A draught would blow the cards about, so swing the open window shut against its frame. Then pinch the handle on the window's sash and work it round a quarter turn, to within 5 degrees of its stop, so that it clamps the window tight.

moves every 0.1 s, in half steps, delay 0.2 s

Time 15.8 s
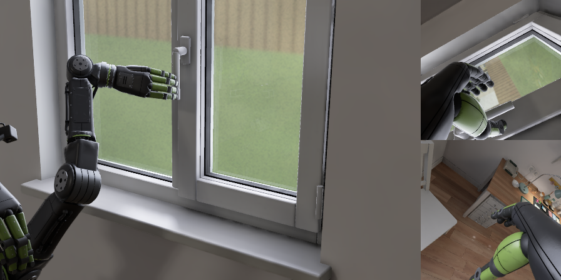C516 R416618487500600500580499440096t515488623i521606624m504606625r487607622l472604602e344624504 L469584655569524568430499571060t515490624i521415625m504415625r487415622l473413609e421628600

L486498496
hold
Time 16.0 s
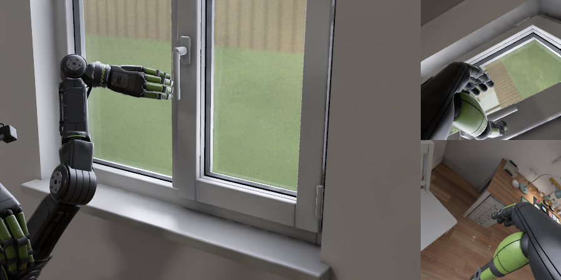C516 R416618488501600500580499440096t515488623i521606624m504606625r487607622l472604602e344625504 L466584653569524568430499571060t515491624i521416625m504415625r487415622l473413609e420628598

L496498498
hold
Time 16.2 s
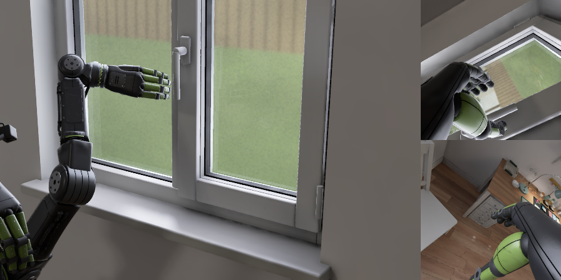C516 R416618488500600500580499440096t515488623i521606624m504606625r487607622l472604602e344625504 L466584653569524568430499571060t515491624i521416625m504416625r487415622l473413609e420628598

hold
hold
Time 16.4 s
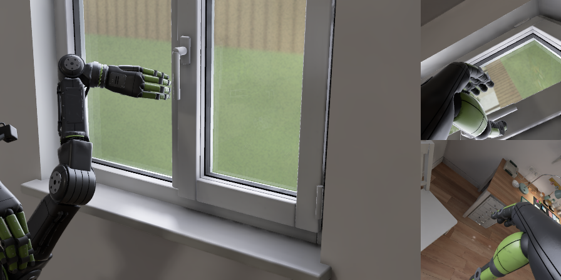C516 R416618488500600500580499440096t515488623i521606624m504606625r487607622l472604602e344625504 L466584653569524568430499571060t515491624i521416625m504416625r487415622l473413609e420628598

hold
L498498499
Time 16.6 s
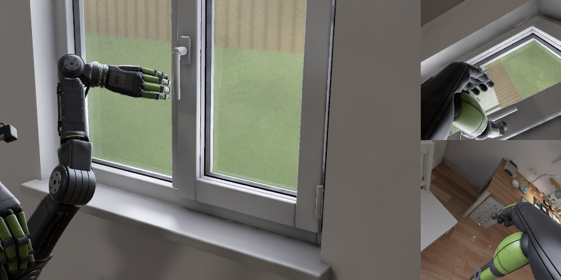C516 R416618488501600500580499440096t515488623i521606624m504606625r487607622l472604602e344625504 L466584653569524568430499571060t515491624i521416625m504416625r487415622l473413609e420628598

hold
hold
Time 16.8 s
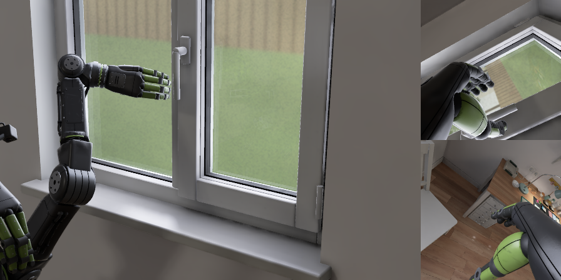C516 R416618488501600500580499440096t515488623i521606624m504606625r487607622l472604602e344624504 L466584653569524568430499571060t515491624i521416625m504416625r487415622l473413609e420628598

hold
hold
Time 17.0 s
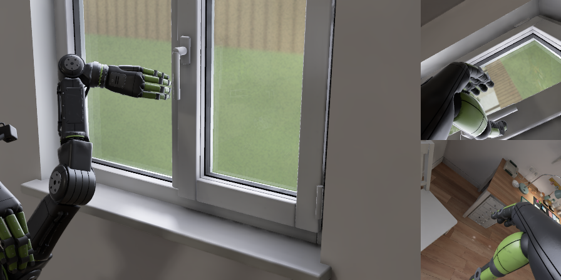C516 R416618488501600500580499440096t515488623i521606624m504606625r487607622l472604602e344624504 L466584653569524568430499571060t515491624i521416625m504416625r487415622l473413609e420628598

hold
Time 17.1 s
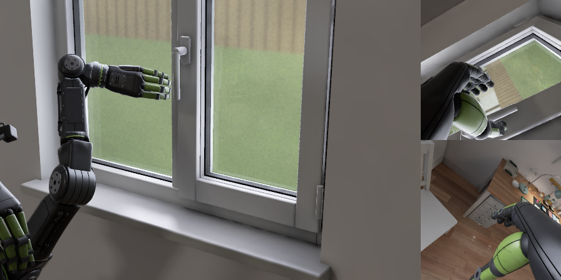C516 R416618488501600500580499440096t515488623i521606624m504606625r487607622l472604602e344624504 L466584653569524568430499571060t515491624i521416625m504416625r487415622l473413609e420628598

hold
hold
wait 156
done
